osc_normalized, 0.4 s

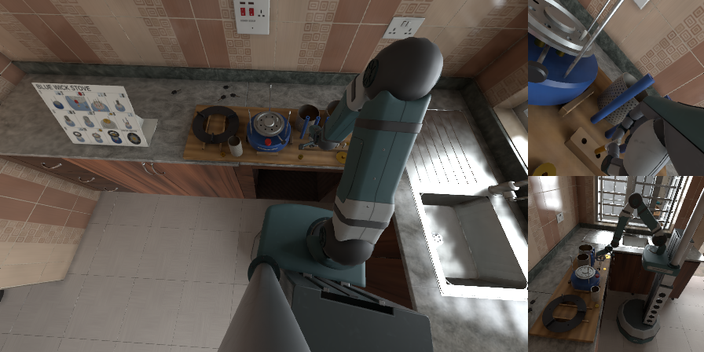R 529 59 94, 8 -5 -100, 98 18 7, 0, tips 18 35 106, 19 54 108, 6 43 70. Base. Head 12 67. Camera -3 184 832, 38 8 -92, 20 -98 0

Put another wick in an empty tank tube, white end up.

[-0.250, 0.414, 0.298, 0.000, 0.001, 0.258, 1.00, 0.000, 0.000, 0.000, 0.000, 0.000, 0.000, 0.000, 0.000, 0.000, 0.000, 0.000, 0.000, 0.000, 0.000]
